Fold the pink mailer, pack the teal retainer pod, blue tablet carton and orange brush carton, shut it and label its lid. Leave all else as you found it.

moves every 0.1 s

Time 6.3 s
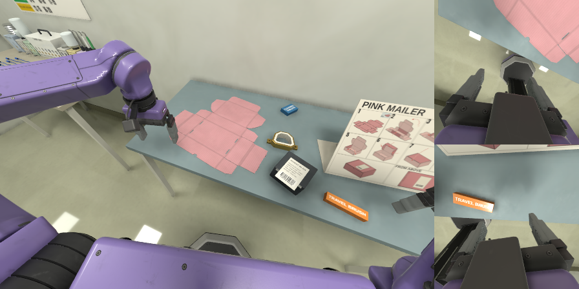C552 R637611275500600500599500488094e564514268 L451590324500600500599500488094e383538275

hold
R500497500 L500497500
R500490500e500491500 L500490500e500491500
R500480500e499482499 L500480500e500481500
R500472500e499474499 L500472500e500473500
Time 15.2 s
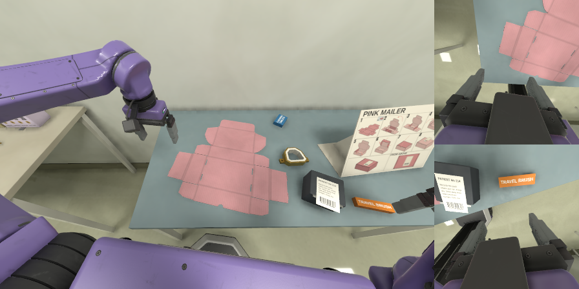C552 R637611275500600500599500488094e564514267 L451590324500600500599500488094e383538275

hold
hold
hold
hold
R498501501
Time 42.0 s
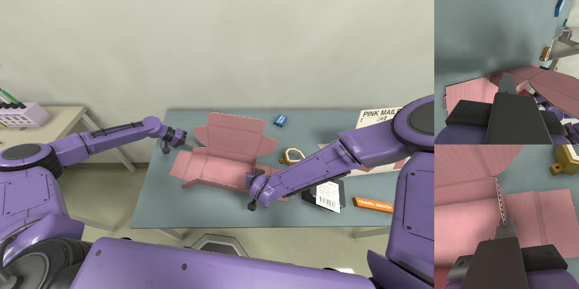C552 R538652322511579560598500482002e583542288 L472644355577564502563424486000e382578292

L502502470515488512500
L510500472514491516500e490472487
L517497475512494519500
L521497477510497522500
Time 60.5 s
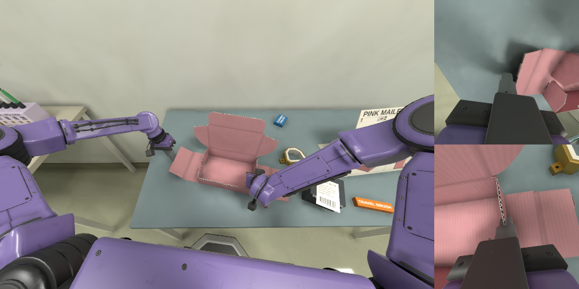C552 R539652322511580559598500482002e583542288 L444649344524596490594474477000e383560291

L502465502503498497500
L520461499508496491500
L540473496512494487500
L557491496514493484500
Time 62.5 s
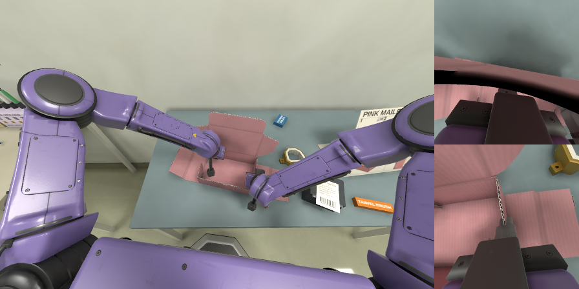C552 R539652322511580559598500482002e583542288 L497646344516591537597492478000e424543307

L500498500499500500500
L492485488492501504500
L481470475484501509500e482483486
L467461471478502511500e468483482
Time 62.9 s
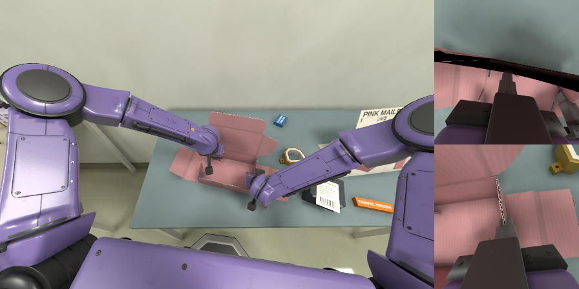C552 R538652322511580559598500482002e583542288 L493640340512595529597495478000e423540305

L455463475476502510500e457492481
L444474489479502505500e447504482
L438486502482501500500e441515481
L434497511486501496500e440523480
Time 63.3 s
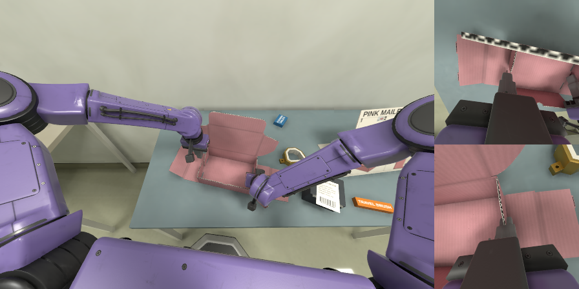C552 R538652322511580559598500482002e583542288 L476631336508599507597494477000e407539299

L433503515489501495500e444527478
L433508517492501494500e449528476
L434513517494500494500e455529476
L439522516494500493500e462532479
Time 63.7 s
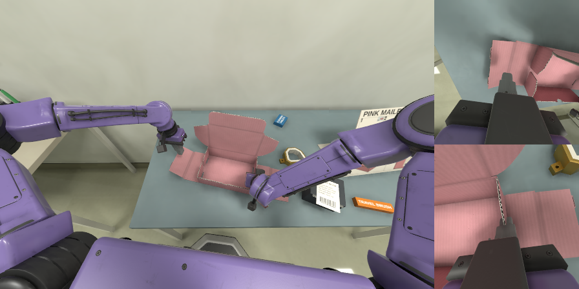C552 R538652322511580559598500482002e583542288 L455633341515599498596485477000e389548292

L447534513493500492500
L465547508493501492500
L482555504494501493500
L495543501
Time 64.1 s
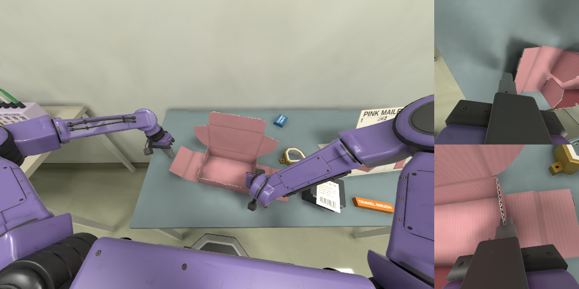C552 R539652322511580559598500482002e584542288 L443648344524597491594475478000e383558289

L500525500
hold
hold
hold
hold
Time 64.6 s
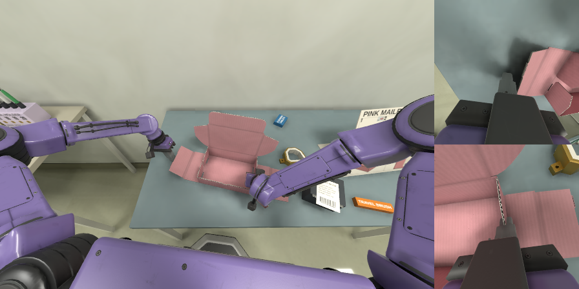C552 R538652322511580559598500482002e583542288 L443652344524596490594474478000e383561291

R501504500 L510500501500500498500
R501503501 L519497501499501496500
L526486498497502492500
L528474496494502490500e501500501
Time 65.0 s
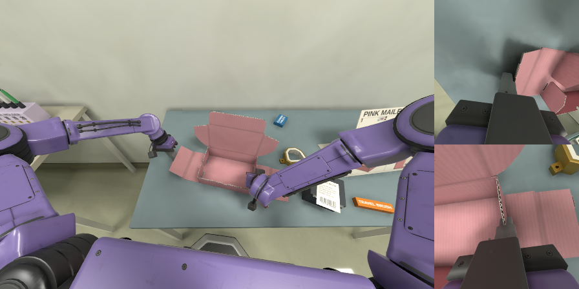C552 R539652322511580559598500482002e583541288 L448651343528595489593470477000e385560292

L527469494494501489500
L527471494495501490500
L525474495
L525474496499500496500
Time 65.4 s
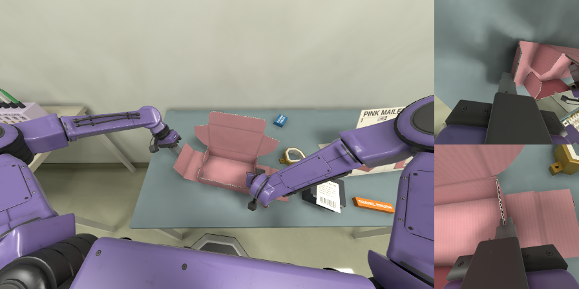C552 R539652322511580559598500482002e584541288 L456641342538591484589459478000e385559292

L524475496
L524477496502499499513
L524480495505498501500
L525484495508497504518
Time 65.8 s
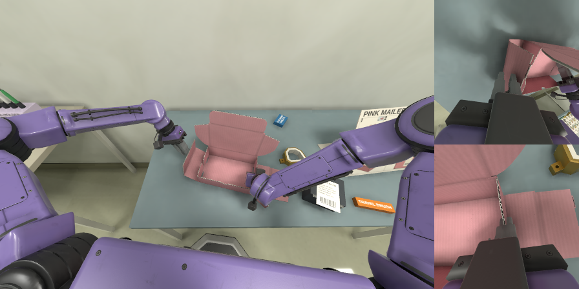C552 R539652322510580559598501481002e584541287 L464633340539591486588459478013e386555292

L528487494510497507500e513480504
L530491493511497510516e521476508
L532495492512497511500e527473510
L532499492514497512512e535469511
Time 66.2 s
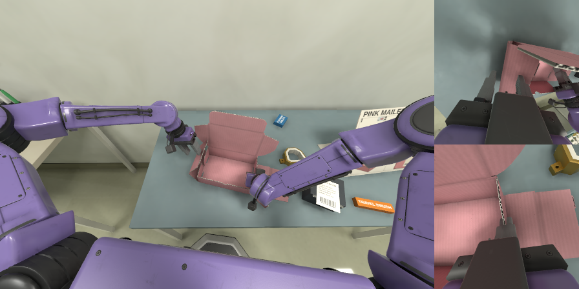C552 R539652322511580559598500482002e584541288 L473630338530595498593470477045e392548294

R500505500 L531502493516497514500e543466511
R500506500 L529504494517498515504
L526505496517499515500
L521506498517499513500
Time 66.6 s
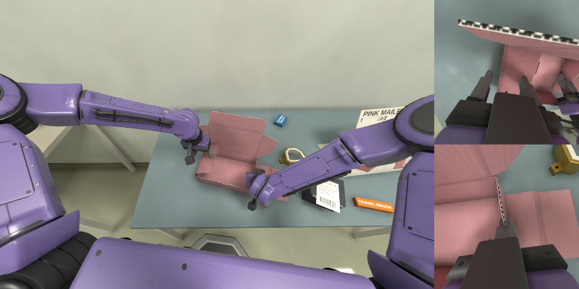C552 R539652323511580559598500482002e583542288 L483630336514598517597490476061e407536298

L515511499516499508500
L509516500514500503500
L504521500513500499500
L501523500512501497497e514501505
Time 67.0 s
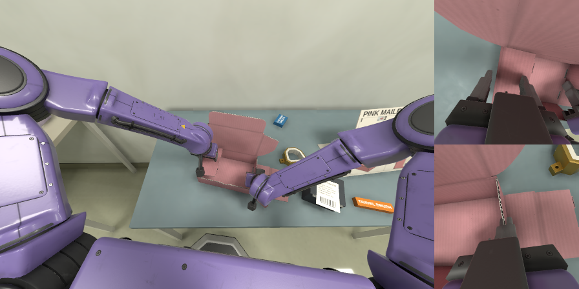C552 R538652323511580559598500482002e583542288 L487634335508594533597501477061e420530298

L499525500512500497500e511506508
L499526500511500497493
L498527500511500497500
L498526500511501497500
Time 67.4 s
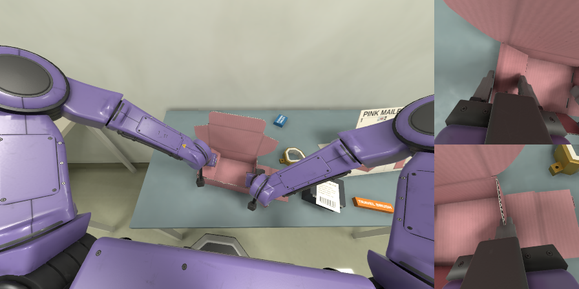C552 R539652322511580559598500482002e583542288 L487642335511588546597500477054e424533301

L498524500509501497500
L499522500508500498490
L499518501505500499494
L500516500
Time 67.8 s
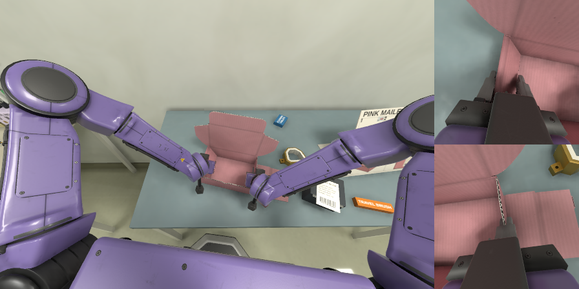C552 R539652323511580559598500482002e584542288 L486649335513583554597500476048e425539305

hold
L498504502499500500494
L497498502499500501496
L496494502499500502490
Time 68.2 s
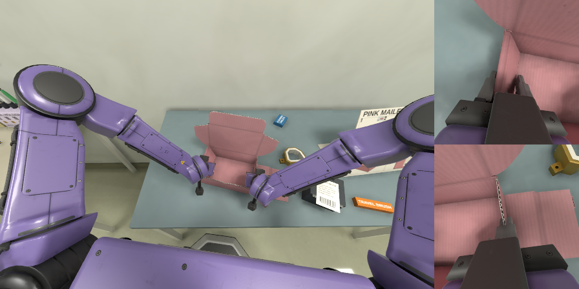C552 R539652323511580559598500482002e583542288 L486651335513583554597500476044e425541306

L494493503500500504500
L494495503502500504490
L493496503503500506490
L492497503503499507490
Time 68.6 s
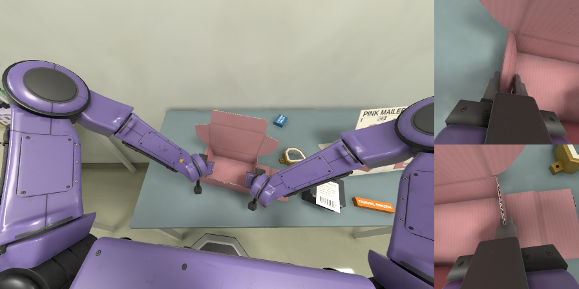C552 R538652323510580560598502482002e584542288 L484649335511583555597503475030e424538305

L493497503502499507490
L495497503502499507490
L497497502501499505490
L499498502501499505490
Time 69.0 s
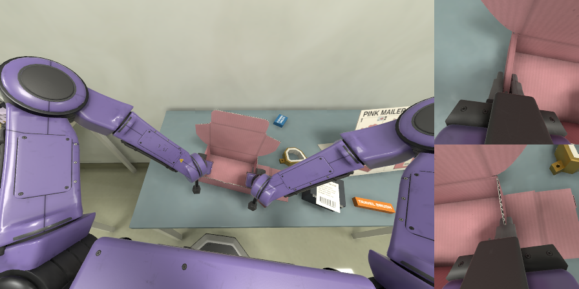C552 R538652323509580560598503482002e585542287 L482648336508583556597507475017e425537304

L500499502501499504492
L501500501501499503493
L501500501501499503493
L501500501501499503493
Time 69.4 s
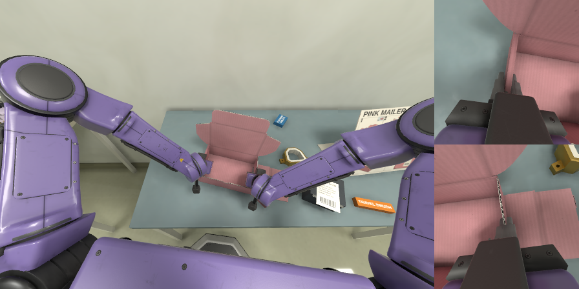C552 R539652322509580560598503482002e585542287 L482647336508583556597508475013e425536304

hold
hold
L501506502500499500508
L501511502500499497500
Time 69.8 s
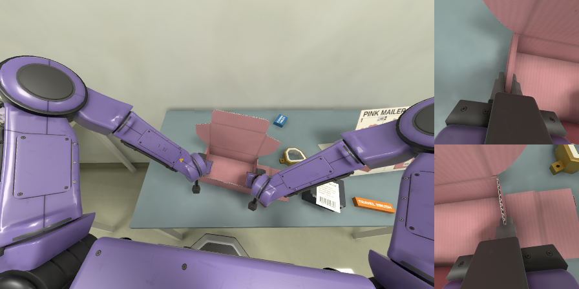C552 R539652323510580560598502482002e585542288 L482648336508583556597507476014e425537304

L502514501499499494508
L503513500498499494508
L503511500499499496500
L503510500
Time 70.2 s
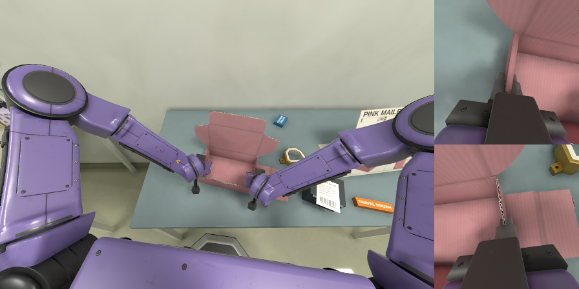C552 R539652323511580559598500481002e584542288 L482651336513583554597501476014e422540305

hold
hold
hold
hold
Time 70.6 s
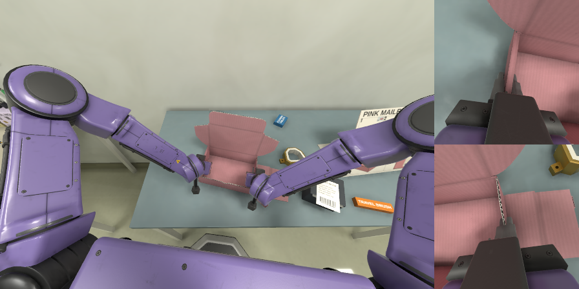C552 R539652323511580559598500481002e584542288 L482651336513583554597500476014e422541306

hold
hold
R500506500498500501522
hold
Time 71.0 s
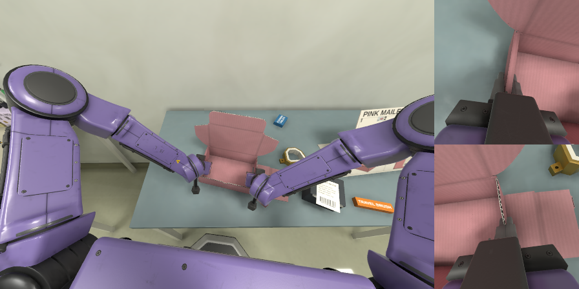C552 R539652322511580559598500481018e584542288 L482651336513583554597500476014e422541306

hold
hold
hold
R494497507497502501500
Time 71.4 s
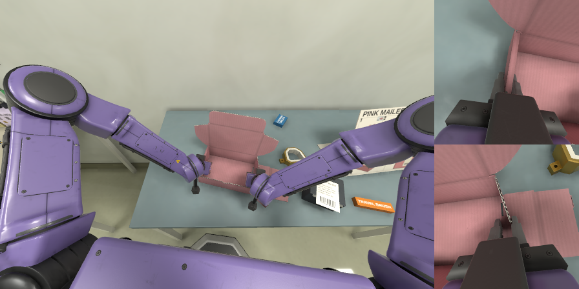C552 R539652322511580559598500481023e584541288 L482651336513583554597500476014e422541306

R486485513494506502505
R477480514492507503500
R471482509492506504500
R470488507492502505500
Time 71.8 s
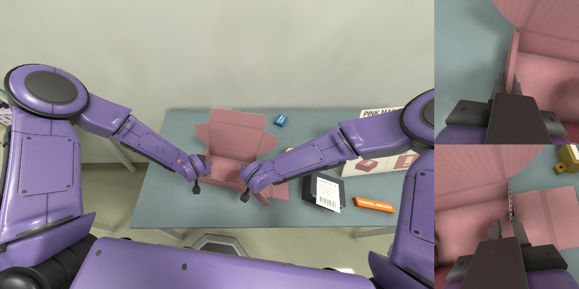C552 R532647325512585551597501475028e580537287 L482651336512584553597501476014e422540305

R471492512492500505500
R477494521492499505500
R482497527493500505500
R488499529495500505500e505512506
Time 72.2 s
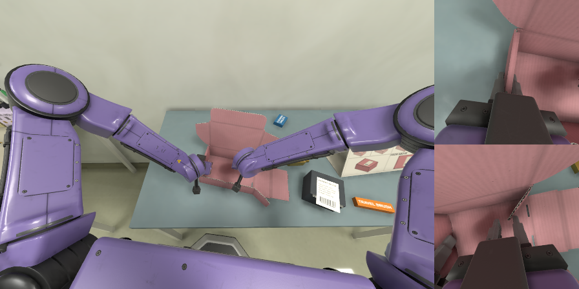C552 R525645331508590543597504474028e577537287 L482651336512584553597501476014e422540305

R493500528496500505500
R498500521
R500500512
R507491494494499501500
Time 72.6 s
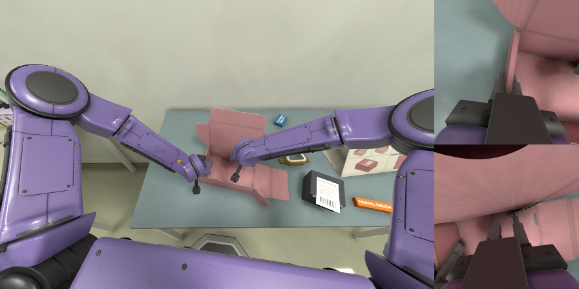C552 R523645337504591541596507474028e579541289 L482651336512584553597501476014e422540305

R515479476486499502500
R524467461478499502500e540486472
R528463453474499501497e544489469
R534469450472499502500e547497468
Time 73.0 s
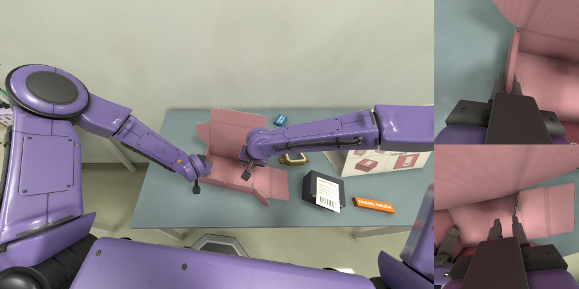C552 R531635326503598520597503474025e589537282 L482651336513584553597501476014e422540306

R541481450472499503486e549506468
R542491449473499505500e548512467
R538496447475500506489e542514468
R520497443479500505500e529508474
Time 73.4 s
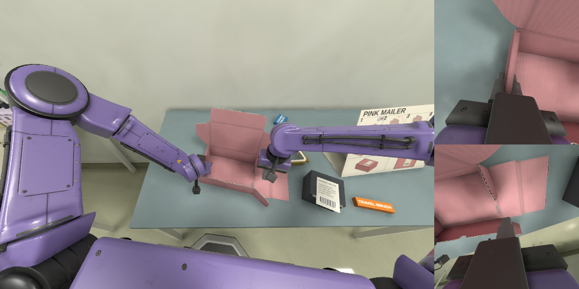C552 R544631309497600492597501474000e605539271 L482651336513584553597501476014e422540305

R498498440483500504500e514501484
R481502439487499502500e501497496
R472508442489500501500e494496506
R473524457492500501500e487504519
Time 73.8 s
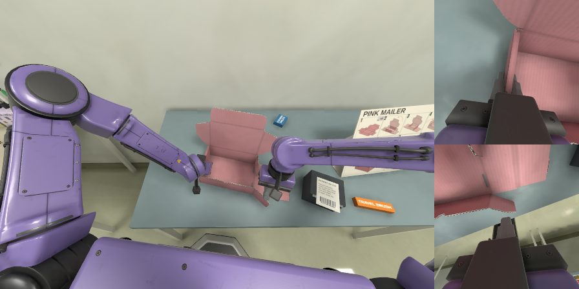C552 R539632290494597478597500475000e608539267 L482651336513584553597501476014e422540305

R479541477e481514531
R493542498e488518526
R510528513e501516511
R523512520e512511495
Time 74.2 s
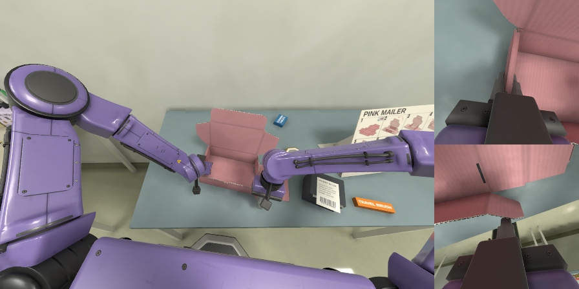C552 R537643288493597475597500475000e604543275 L483651335513584553597500476014e422540305

R528502524e517508488
R526500525503500499500
R521500528506500498500
R512501529508500497500
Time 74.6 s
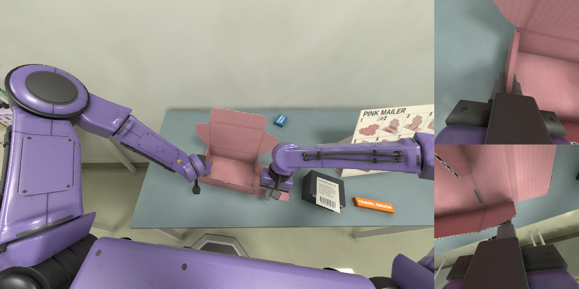C552 R545643296494597479597500474000e609545271 L482651336513584553597501476014e422540305

R503501530510500497500
R493500530510500497500e488497511
R486500529511500497500
R481502530510500497500
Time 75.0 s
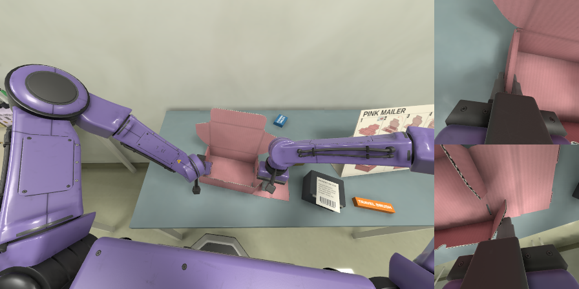C552 R543643306497599490597500474000e606544274 L482651336513584553597500476014e422540305

R478504532510500498500
R476505532509500498500
R474505528507500499500
R472505517e475501519
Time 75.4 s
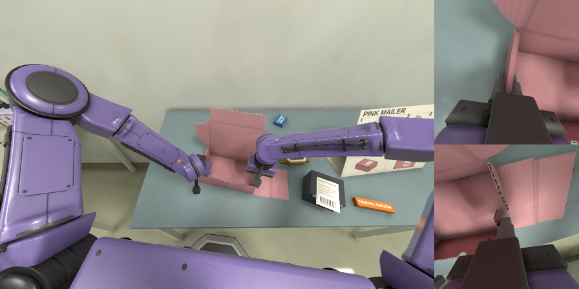C552 R535645315500600499597500474000e597543281 L482651336512584553597501477014e422540305

R471506505502500500500e477502516
R471506494e479501513
R473506486e480498510
R477506484e483497508
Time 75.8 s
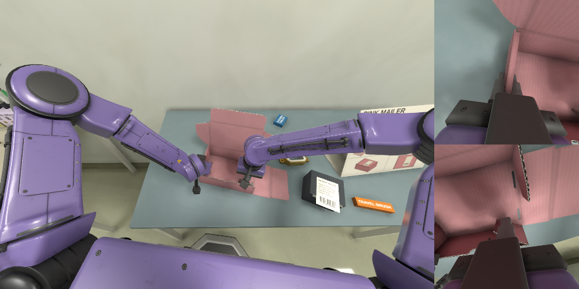C552 R526646314500600500597500474000e590543286 L482651336512584553597501476014e422541306

R482506486e486498506
R488506491
R494501495
R500487505
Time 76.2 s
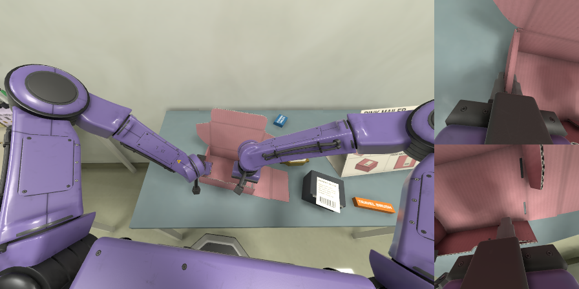C552 R522647310500600500597500474000e586542287 L483651335513584553597500475014e422540305

R503470517
R514457525e518488483
R526456524500500500500e528490477
R542467515e538495472
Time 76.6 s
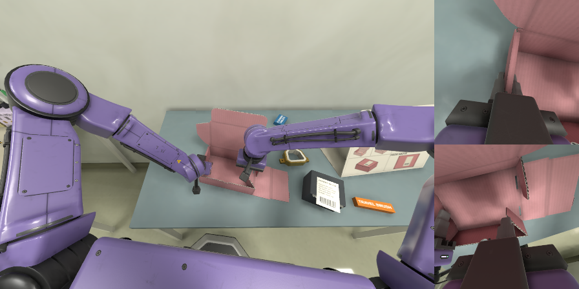C552 R528634317499600500597501474000e590539283 L483651335513584553597500475014e422540305

R555480505e544500467
R563492497e548506463
R565499493e548511461
R564510492e544517462
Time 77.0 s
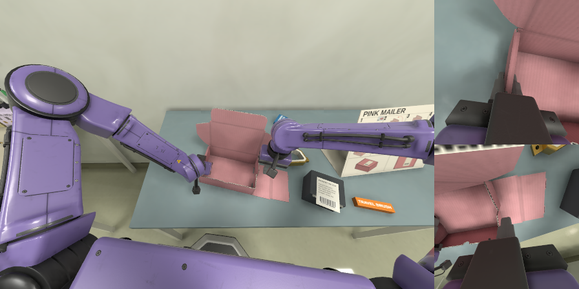C552 R547631316499600501597501474000e605540271 L482651336513584553597500476014e422541305

R561520491e539522465
R558530491e535527468
R556535491e532528469
R555538490e529530469
